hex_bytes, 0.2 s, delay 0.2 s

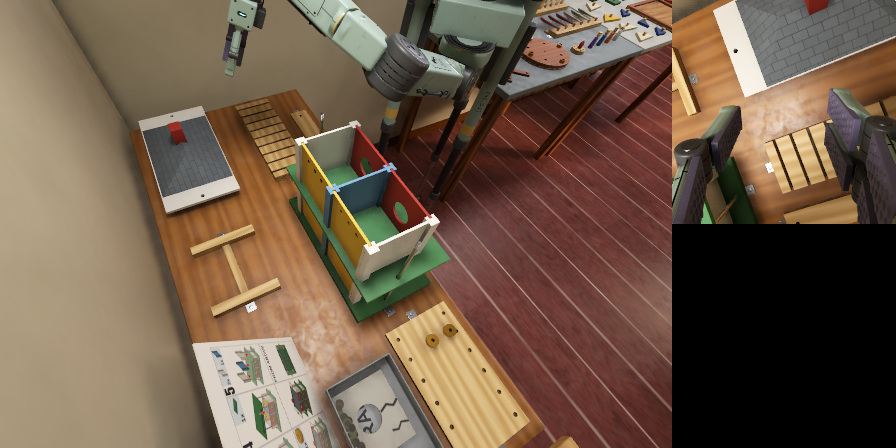R -218 453 740, -35 92 -19, -12 16 98, 60. Base. Camera 771, 6 84 54, 100 -7 0

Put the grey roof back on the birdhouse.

9448B49DB7FA7EA6CD7F7800800800
